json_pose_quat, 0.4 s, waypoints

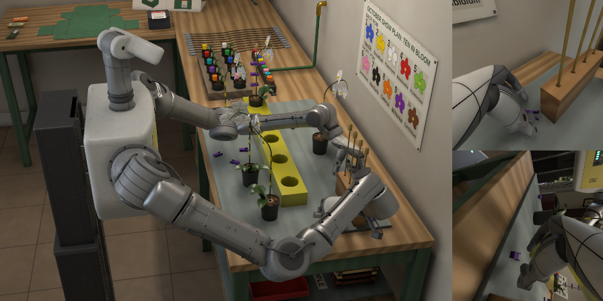R 637 -48 42, 15 69 -71, -98 21 0, 15, tips 16 29 122, 18 72 123, 7 47 81, -11 43 72. L 750 123 41, -20 -43 -88, -91 42 0, 14, tips 16 -29 122, 18 -72 123, 7 -47 80, -11 -43 71. Base. Camera 125 -1339 1163, 12 83 -54, 99 -16 -2
{"right": {"position": [0.637, -0.048, 0.042], "rotation": [0.296, -0.581, 0.719, 0.241], "gripper": 0.015, "thumb": [0.016, 0.029, 0.122], "index": [0.018, 0.072, 0.123], "middle": [0.007, 0.047, 0.081], "ring": [-0.011, 0.043, 0.072]}, "left": {"position": [0.750, 0.123, 0.041], "rotation": [0.205, 0.521, -0.819, 0.131], "gripper": 0.014, "thumb": [0.016, -0.029, 0.122], "index": [0.018, -0.072, 0.123], "middle": [0.007, -0.047, 0.080], "ring": [-0.011, -0.043, 0.071]}, "base": [0.000, 0.000, 0.000]}

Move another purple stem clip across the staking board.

{"right": {"index": [0.017, 0.073, 0.124]}, "left": {"position": [0.750, 0.124, 0.013], "rotation": [0.203, 0.528, -0.814, 0.132], "index": [0.018, -0.073, 0.123]}}
